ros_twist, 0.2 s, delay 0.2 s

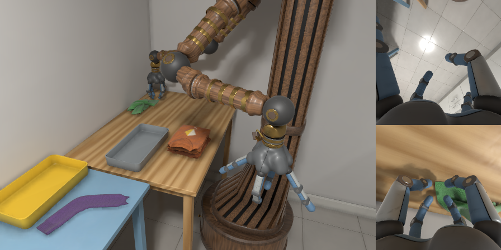R 752 -262 842, 0 0 -100, 46 89 0, 49, tips 0 -35 178, 35 0 177, 0 33 177, -34 0 177. L -73 697 994, 0 0 -100, -27 -96 0, 54, tips 0 37 179, 146 0 157, 0 -37 178, -142 0 161. Base. Camera -57 1404 1580, 28 -84 -47, -94 -33 2

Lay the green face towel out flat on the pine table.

right_twist: {linear: {x: -0.001, y: 0.004, z: -0.037}, angular: {x: 0.00, y: 0.00, z: 0.00}}
right_gripper: {position: 0.055}
right_thumb: {thumb_x: 0.000, thumb_y: 0.000, thumb_z: 0.000}
right_index: {index_x: 0.000, index_y: 0.000, index_z: 0.000}
right_middle: {middle_x: 0.000, middle_y: 0.000, middle_z: 0.000}
right_ring: {ring_x: 0.000, ring_y: 0.000, ring_z: 0.000}
left_twist: {linear: {x: 0.000, y: 0.000, z: 0.000}, angular: {x: 0.00, y: 0.00, z: 0.00}}
left_gripper: {position: 0.055}
left_thumb: {thumb_x: 0.000, thumb_y: 0.000, thumb_z: 0.000}
left_index: {index_x: 0.000, index_y: 0.000, index_z: 0.000}
left_middle: {middle_x: 0.000, middle_y: 0.000, middle_z: 0.000}
left_ring: {ring_x: 0.000, ring_y: 0.000, ring_z: 0.000}
cmd_vel: {linear: {x: 0.000, y: 0.000}, angular: {z: 0.00}}
